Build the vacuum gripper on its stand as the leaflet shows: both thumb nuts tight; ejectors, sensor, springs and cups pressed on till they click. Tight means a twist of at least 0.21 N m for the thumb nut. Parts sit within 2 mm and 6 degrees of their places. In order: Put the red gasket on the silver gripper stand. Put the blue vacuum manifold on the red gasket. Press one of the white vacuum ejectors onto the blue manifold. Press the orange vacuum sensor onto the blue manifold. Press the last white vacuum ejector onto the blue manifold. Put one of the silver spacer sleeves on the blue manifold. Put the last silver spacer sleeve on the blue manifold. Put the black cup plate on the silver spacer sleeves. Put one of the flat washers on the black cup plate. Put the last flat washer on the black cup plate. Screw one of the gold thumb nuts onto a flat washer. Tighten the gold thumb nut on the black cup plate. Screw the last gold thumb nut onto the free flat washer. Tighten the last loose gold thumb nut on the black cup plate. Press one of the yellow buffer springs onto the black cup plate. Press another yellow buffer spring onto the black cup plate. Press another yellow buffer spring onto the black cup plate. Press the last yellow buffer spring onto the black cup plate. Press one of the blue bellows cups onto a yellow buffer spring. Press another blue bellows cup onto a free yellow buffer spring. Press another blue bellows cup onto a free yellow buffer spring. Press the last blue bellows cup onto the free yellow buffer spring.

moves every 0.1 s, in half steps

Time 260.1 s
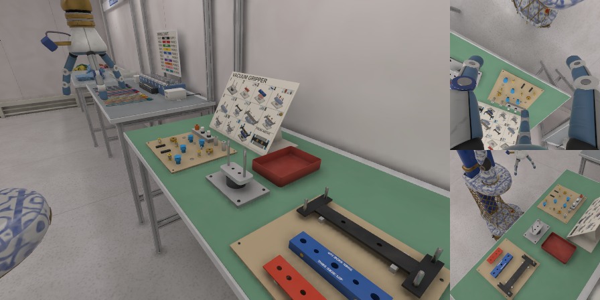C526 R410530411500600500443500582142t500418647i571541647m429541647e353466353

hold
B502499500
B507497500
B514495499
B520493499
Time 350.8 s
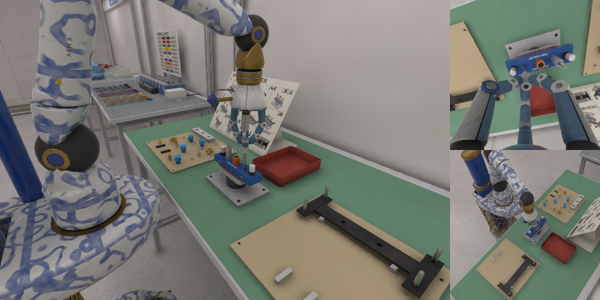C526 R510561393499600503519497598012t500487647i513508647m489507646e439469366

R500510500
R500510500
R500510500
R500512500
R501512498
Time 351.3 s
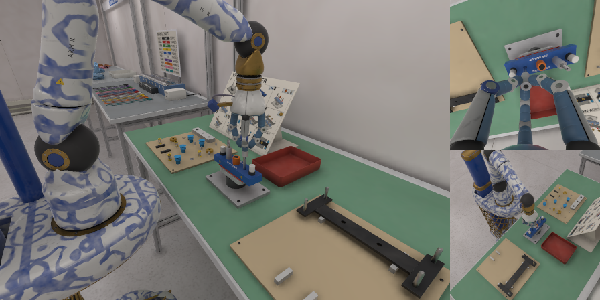C526 R510564393499600503519497598012t500487647i513508647m489507646e440470366

R501510498
R500510500
R500510500t501508496m509497496
R500510500
R500510500
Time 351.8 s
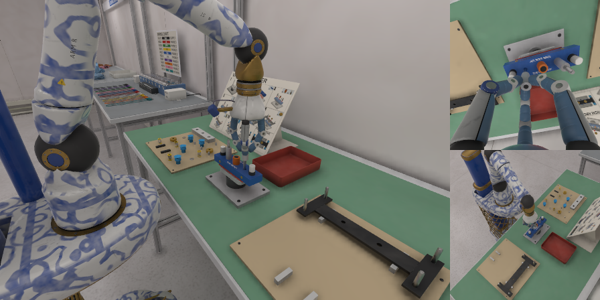C526 R510567393499600503519497598012t500487647i513508647m488507646e441470366

R500512500
R500512500
R501510498
R501510498
R500510500
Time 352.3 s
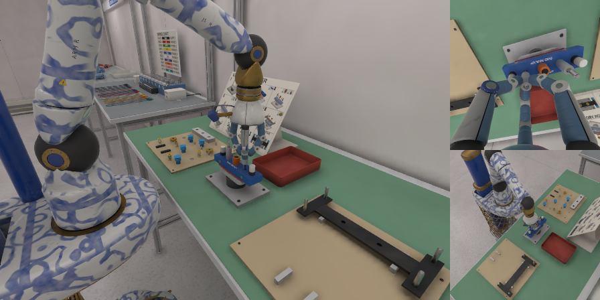C526 R510570393499600503519497598012t500487647i513508647m488507646e442470366

R500512500t501509496i484491491m511496495
R500512500t501509495i484490490
R501510498t501509495m511496494
R501510498t501509495
R500510500t501509496i485491491
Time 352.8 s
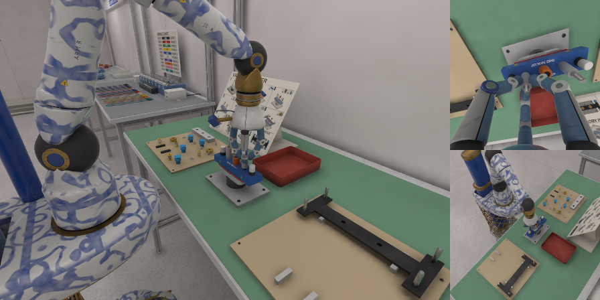C526 R510573393499600503519497598012t500488646i513508647m489507646e444471366

R502510501
R500510500
R501508498
R501504498t501509496i483490490
Rt501510495i484490490m512495494
Rt501511495i482489489m513494493
Rt501511494m514494492
Rt501506498i490494495m507497497
R500500500t500499500i499500500m500500501
Ri501500500m499500500
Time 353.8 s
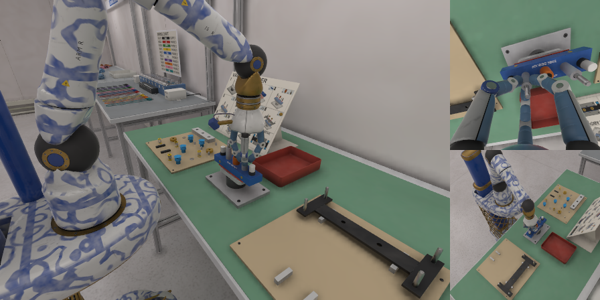C526 R510575393499600503519497598014t500486647i515509647m488508646e445471366

Rt500498500i501500500m499501500
Rt500498499i501501499m498501499
Rt500497500i502501500m498502500
Rt500493500i506503499m494503500
Ri505502500
Rt500495500i502501500
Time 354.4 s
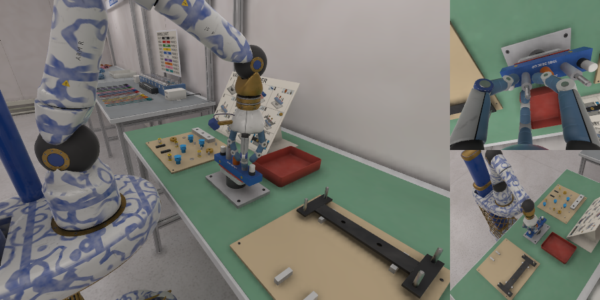C526 R510575393499600503519497598027t500479646i520511646m482511646e445471366

R500492500
R500480500m499500501
R502458499
R505436495t500499500m499500500
R530436479500508500500t500494500i505503500m494503500
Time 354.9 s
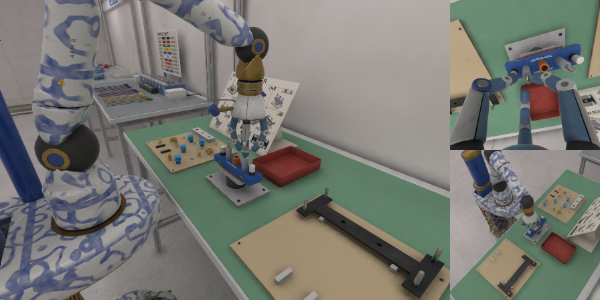C526 R511564392499600503520497598030t500477646i520511647m480512647e441470366

R566454454499520502500t500488500i510506500m490506500
R592478434499530502500t500484500i514508500m486508500
R601494425498532499500t500483500i516509500m485509500
R603500426498532499500m489506500
R603502426498534499500m493504500
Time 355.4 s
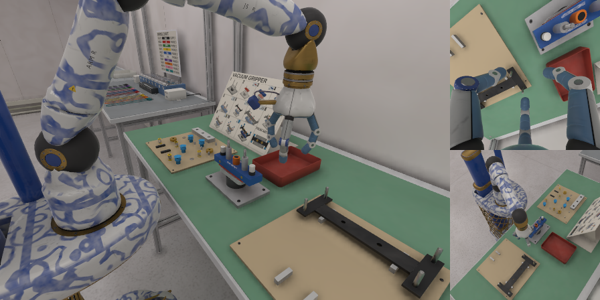C526 R536560375498600503546498589072t500455647i538522647m462522647e456477363

R603506426496534499500
R603512426497534497500i501501500
R600524427497534497500
R598540429499534498500
R587562438499534498500
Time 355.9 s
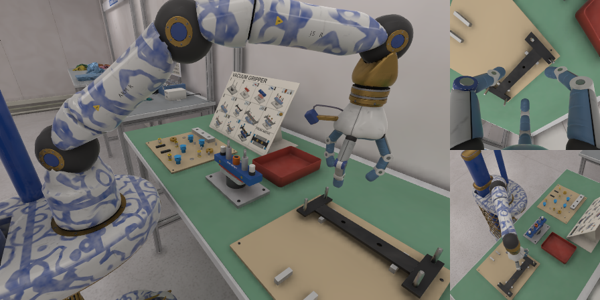C526 R563566356499600502571500570076t500454647i539523647m460523647e480497359

R574584447497532497500
R553592463497526497500
R533588478499520498500
R515570490499512498500
R505548495
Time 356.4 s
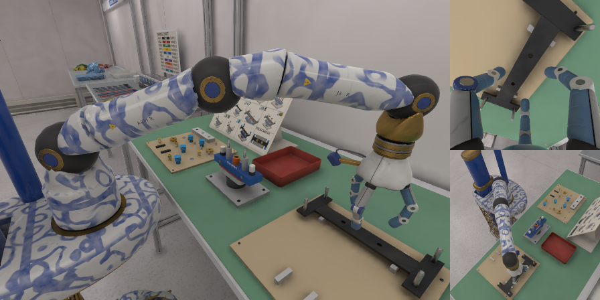C526 R573587349499600500583500556076t500454647i539523647m460523647e492518355

R502524499
R500508500
hold
R500500500
hold
hold
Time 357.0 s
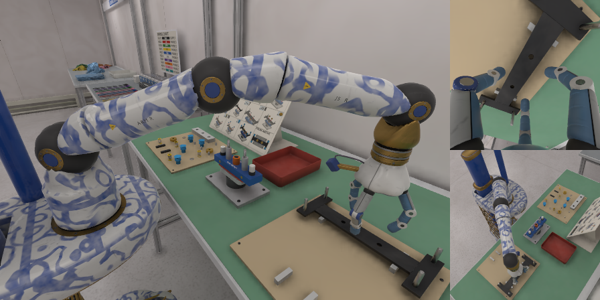C526 R573589349500600500583500556076t500454647i539523647m460523647e492518355

hold
R500504500
R500510500
R502518501
R502524501
R500528500
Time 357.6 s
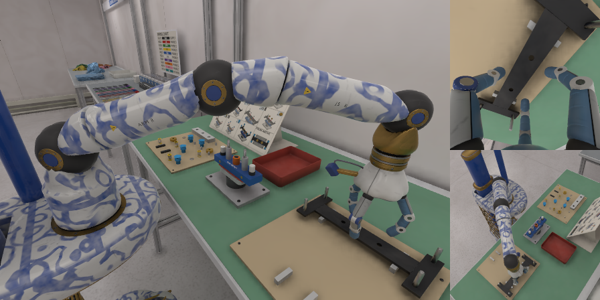C526 R573593349500600500583500556076t500454647i539523647m460523647e493519355

R500528500
R500520500
R500510500t500503500i498498500m502498500
R500504500t500508500i493496500m507496500
R500504500t500512500i490494500m510494500
